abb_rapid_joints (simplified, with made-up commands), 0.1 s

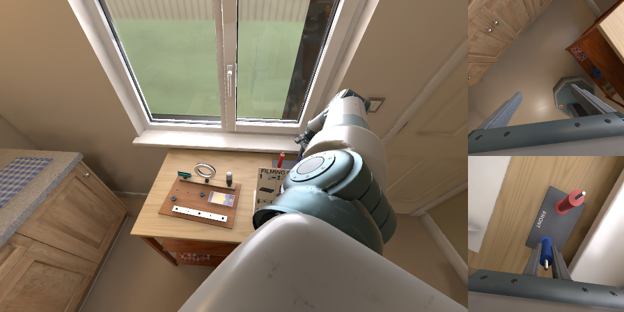R joints 41 81 -112 48 149 -39 -112, 224 -873 876, 0 0 -100, 77 -63 0, 23. L joints 40 58 -52 123 67 -97 55, 463 331 1056, 0 0 -100, 0 -100 0, 128. Torso joints 945. Base. Head -51 47. Camera 104 -63 1671, 43 -53 -73, -78 -63 0
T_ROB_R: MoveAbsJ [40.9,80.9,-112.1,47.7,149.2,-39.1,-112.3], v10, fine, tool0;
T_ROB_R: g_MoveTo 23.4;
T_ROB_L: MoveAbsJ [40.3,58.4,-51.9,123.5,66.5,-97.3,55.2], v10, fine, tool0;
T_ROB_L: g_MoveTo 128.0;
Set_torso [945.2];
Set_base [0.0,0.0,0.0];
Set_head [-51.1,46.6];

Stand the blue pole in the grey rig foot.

T_ROB_R: MoveAbsJ [42.2,80.5,-114.3,47.3,150.6,-39.1,-75.4], v100, fine, tool0;
T_ROB_R: g_MoveTo 0.0;
T_ROB_L: MoveAbsJ [40.3,58.3,-51.9,123.5,66.5,-97.3,55.2], v10, fine, tool0;
Set_base [0.0,-0.1,0.0];
Set_head [-51.0,46.7];
